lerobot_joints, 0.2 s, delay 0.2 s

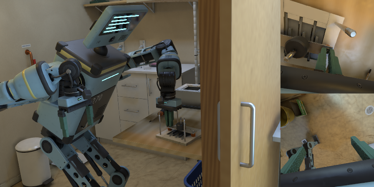R joints 108 104 -55 129 107 -105 39, 295 -467 172, 0 0 -100, -19 -98 0, 110. L joints 137 1 -112 85 -71 72 150, 489 -48 46, -1 1 -100, -96 30 1, 7. Torso joints 350. Base. Camera 913 -1280 542, -40 88 -26, 92 40 -7
{"right_j1.pos": 108.0, "right_j2.pos": 104.3, "right_j3.pos": -54.9, "right_j4.pos": 129.1, "right_j5.pos": 107.1, "right_j6.pos": -104.8, "right_j7.pos": 38.8, "right_grip.pos": 100, "left_j1.pos": 137.2, "left_j2.pos": 1.2, "left_j3.pos": -111.7, "left_j4.pos": 84.7, "left_j5.pos": -70.6, "left_j6.pos": 71.7, "left_j7.pos": 149.9, "left_grip.pos": 7, "t1.pos": 349.9, "forward.pos": 0.0, "left.pos": 0.0, "turn_left.pos": 0.0}

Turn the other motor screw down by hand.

{"right_j1.pos": 108.0, "right_j2.pos": 104.3, "right_j3.pos": -54.9, "right_j4.pos": 129.1, "right_j5.pos": 107.0, "right_j6.pos": -104.9, "right_j7.pos": 38.8, "right_grip.pos": 100, "left_j1.pos": 133.8, "left_j2.pos": 2.6, "left_j3.pos": -107.4, "left_j4.pos": 85.0, "left_j5.pos": -75.2, "left_j6.pos": 74.9, "left_j7.pos": 104.8, "left_grip.pos": 0, "t1.pos": 349.9, "forward.pos": 0.0, "left.pos": 0.0, "turn_left.pos": 0.0}
